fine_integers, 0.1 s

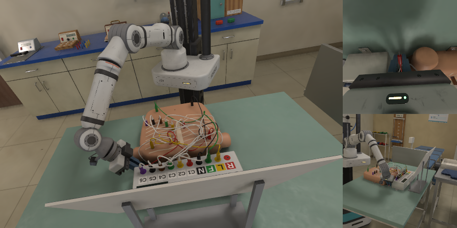R 691 129 802, -29 46 -84, -84 -54 0, 11. Base. Camera 992 486 1374, -67 -41 -62, -42 90 -14
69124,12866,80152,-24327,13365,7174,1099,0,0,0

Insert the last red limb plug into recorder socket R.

70034,11340,80745,-24641,13569,6744,0,1,0,2
